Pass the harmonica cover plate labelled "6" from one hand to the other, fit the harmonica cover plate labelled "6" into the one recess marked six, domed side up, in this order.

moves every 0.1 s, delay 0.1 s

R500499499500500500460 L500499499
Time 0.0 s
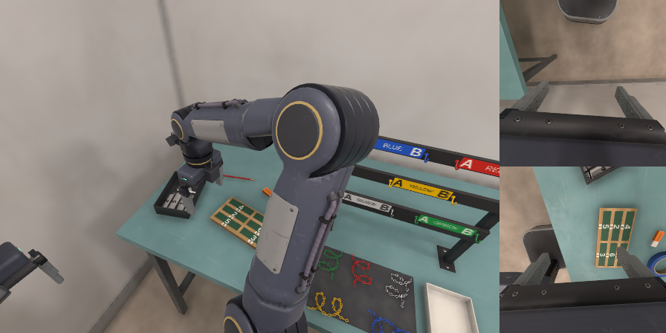C542 R470630358500600500549500587110e522541307 L400625286500600500451500413110e427546215

R499501502500499500460 L501499499500499499500
R496504507500499500460 L502500500501498498500
R491509516500497499500 L504501502502495495500
R485515526500495498460 L506501503502492492500
R480520535500494498460 L508501504503489489500
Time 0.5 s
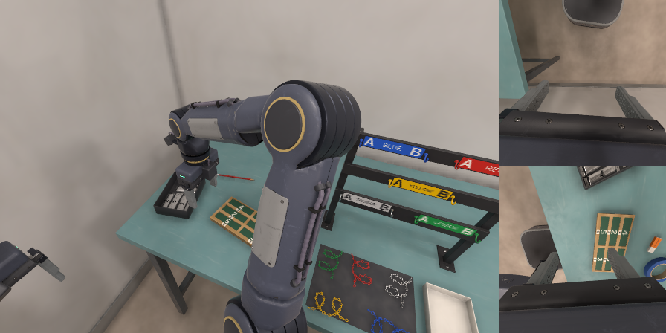C542 R467633364501600500546500589074e519542311 L401625287505600502456504410110e426546216

R477523541499493498462 L509501506503488488500
R476524542499492498500 L509501506503488487500
R477524542500492498500 L510500506504488487500
R477523541500492498500 L509500505504487488500
R476523542500492499500 L509500505504487487500
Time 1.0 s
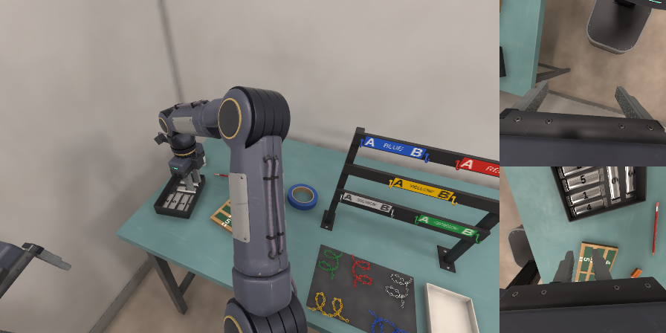C542 R454646386506600498533500594029e502554332 L406626291526596512480517404110e422548215

R477524542500493499500 L508500506503488487500
R478524541500493498500 L509500506503488487500
R479525536501493498500 L509500506503487487500
R482524530501494499500 L508500506504487488500
R487520522501496499500 L508500506504488488500
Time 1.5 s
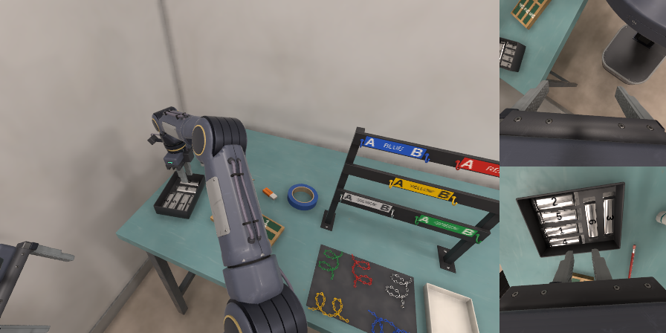C542 R442660407510600498520500598029e485576349 L410627295544586526509525404110e418549213

R492515514500497500500 L507500505503489488500
R496507506 L506499504502492491500
L504499502502495494500
R501498499501500500500 L502499501501497497500
hold
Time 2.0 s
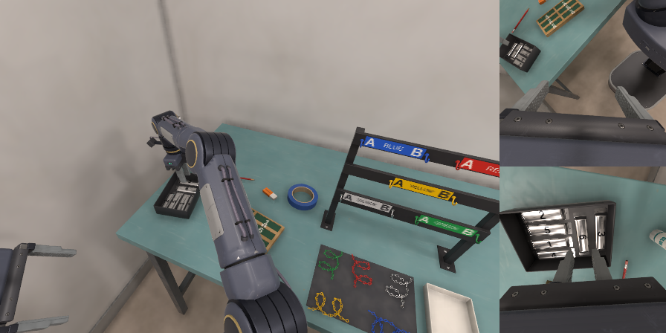C542 R438665413510599498517501599029e479588353 L413627298552577538528527408110e416550211

R500499499
hold
R500499498
hold
hold
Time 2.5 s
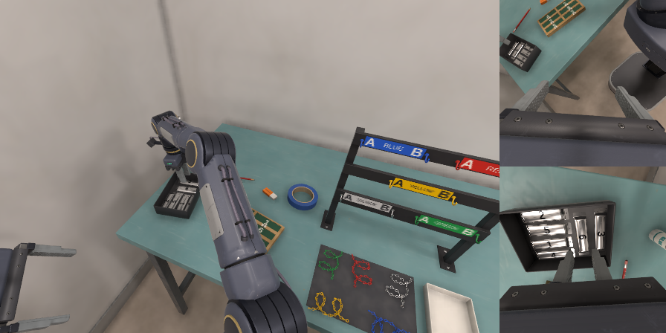C542 R438665413510599498517500599029e479588353 L413627298552576538528526408110e415551211

L501499497
hold
L501499497
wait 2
R501502499
R503507499
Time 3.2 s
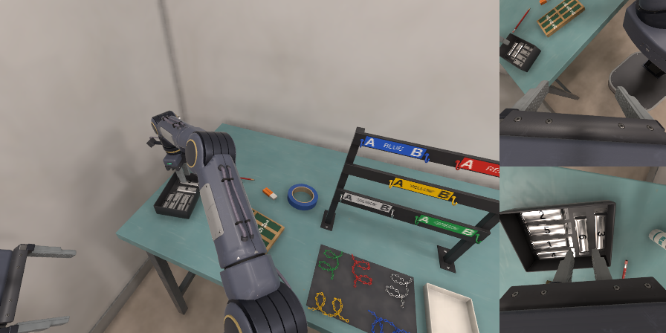C542 R438665413510599498517500599029e479587353 L413627298552577538528526408110e416550211

R505516499500499500500
R506522498
R506524498500499500500
R506524498
R504519499
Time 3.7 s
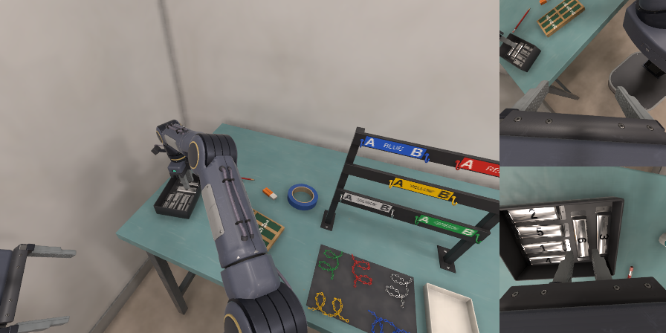C542 R441675413510599498516500599029e480590355 L413627298552577538528526408110e416550211

R502514499501499500497
R501507499
R501503499
R501501499500500502497
R501501498500500504500
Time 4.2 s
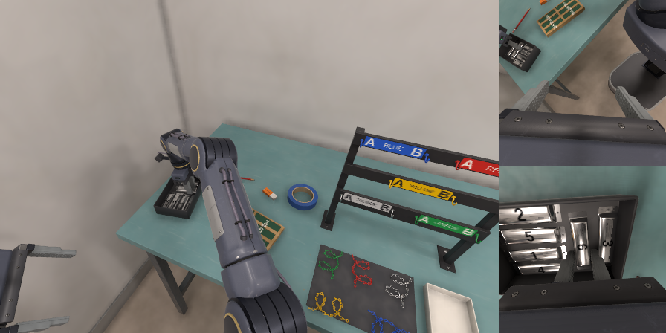C542 R442682413510599499514500599026e479593356 L413627298552576538528526408110e416550211

R501501498501500506497
R501502498502500508500
R501501498502500509500
R501501498501500509500
R500500499501500510497
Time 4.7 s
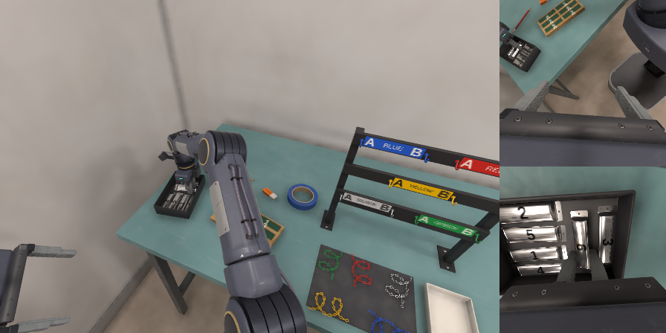C542 R442682413498600501514500599021e486589356 L413627298552576538528526408110e416550211

R500500499502500510500
R500500498502500510497
R500500498502500510500
R501500499501500506497
hold
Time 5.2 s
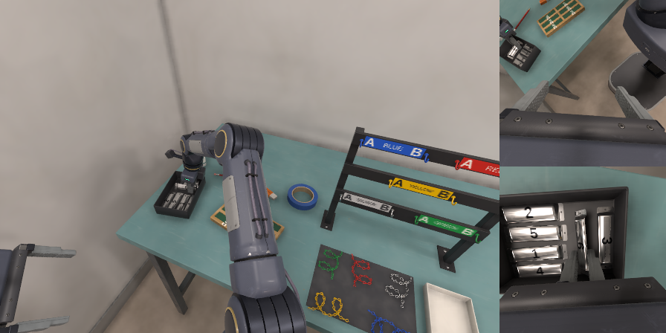C542 R441681413480598503514500599015e495585357 L413627298552576538528526408110e415550211

R500501499500500500497
R500499499
R500499499500500500497
hold
hold
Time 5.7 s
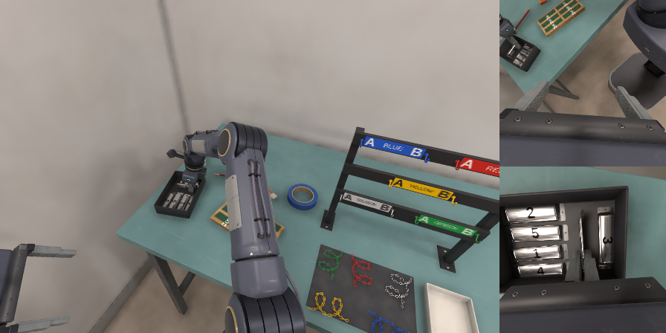C542 R442681413478598503514500599004e496585357 L413627298552577538528526408110e415550211

hold
R500493499 L505501503500499499500
R500486498 L511503510501497497500
R501474498498501501500 L520506520502495495500
R502465496496503502500 L528509528502493493500
R507463492493504503500 L535511536503491491500
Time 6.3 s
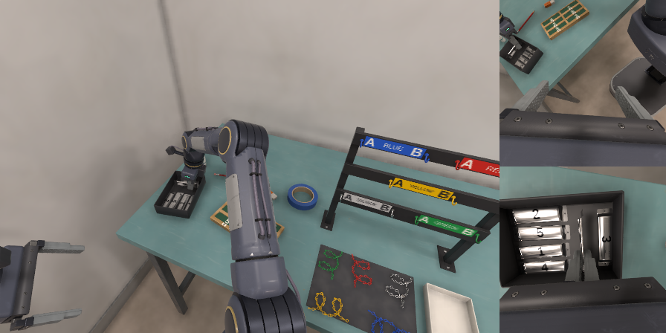C542 R442676412478597502515501599004e497582356 L417628302554574541533526409110e415551214

R512470485491505503500 L536511538503490490500
R518479479490506504500 L537512539503490490500
R523486474489506504500 L538512540503489490500
R526491472489506504500 L538512541503489489500
R526493471489506504500 L538512541504489489500
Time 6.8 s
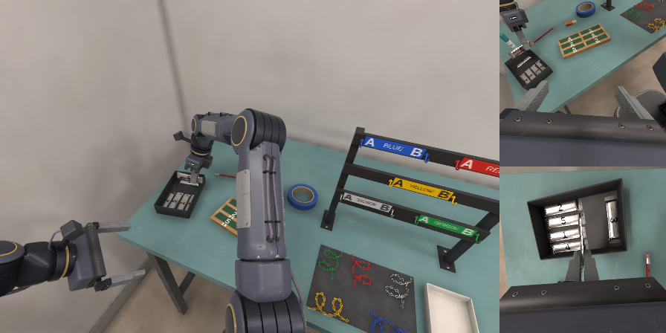C542 R449662404472595489524518595004e506574351 L436635324557562554553522418110e414557226

R526493471489506504500 L537512540504489490500
R526492471489506504500 L537511540504489490500
R527492472489506504500 L536511540503489490500
R527493472489506504500 L536512541503489490500
R526493472489506504500 L534511539504490490500
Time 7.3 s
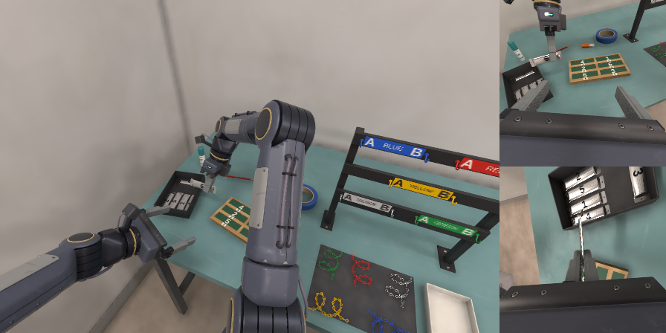C542 R464659390463589474533539586004e517566345 L456642347556547568572514432110e412571243

R526492472489506503500 L533511539504489489500
R523493474490505503500 L527510537504489490500
R521494477491505503500 L521508533503490491500
R516495483494504502500 L513506525502492492500
R510496489496502502500 L507503516502495495500
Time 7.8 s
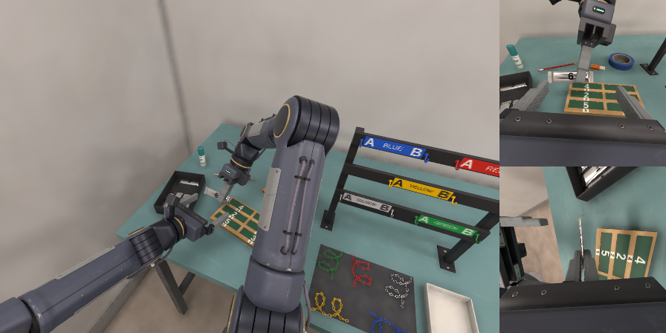C542 R477655376454581463539556573004e525561338 L472649368549533580584503447110e407600257

L502501507502497497500
L500499502
hold
hold
hold
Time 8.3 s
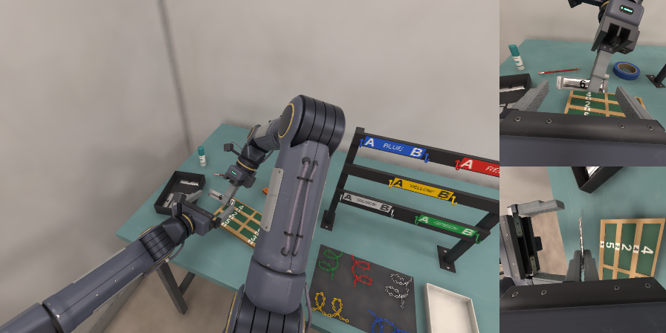C542 R479655374452578460539559570004e526561337 L473650373547529583587500451110e406613259

hold
R501499498
R501498497
hold
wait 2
L502500500500500500497
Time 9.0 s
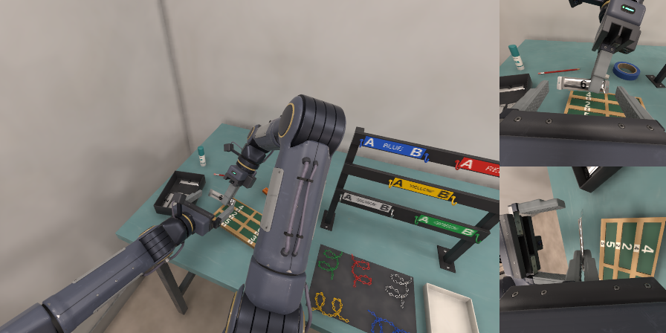C542 R480654374452578460539559570004e526560337 L473650373547529583587500451110e406614259

L504500503
L506502506
L507502508500500501500
L507503508
L506501507
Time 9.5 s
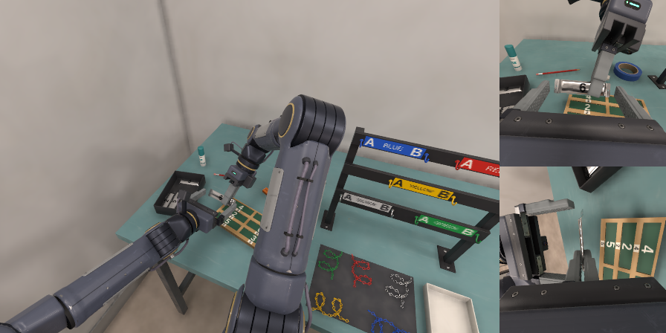C542 R480654374452578460539559570004e526560337 L476651376547530583587500451107e410612262

L503501504
L502500502
hold
hold
L500499498500500500497
hold
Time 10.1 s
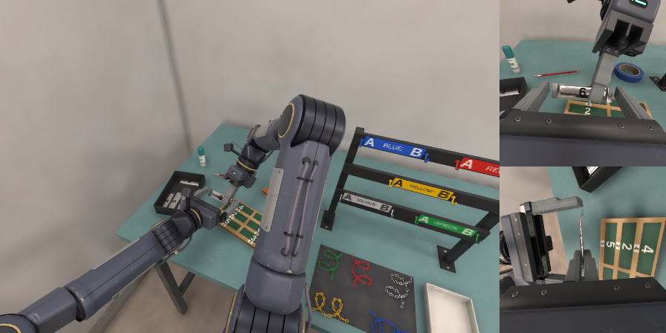C542 R479654373452578460539559570004e526560337 L477652379547530583587500451107e414610264

hold
hold
L501499498500500500497
hold
L501499498501500500497
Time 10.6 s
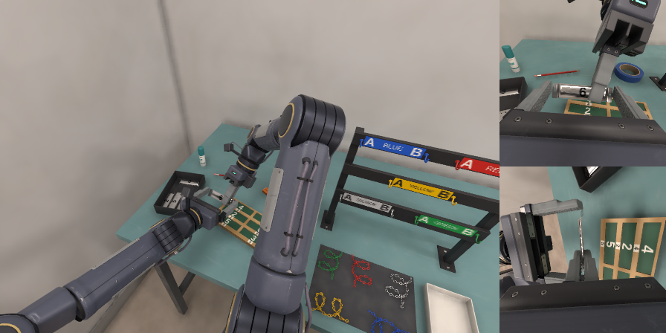C542 R480654374452578460539559570004e526560337 L477652379547530583587500451101e414609264

hold
L500499499500500500500
L500499499500500500497
hold
hold
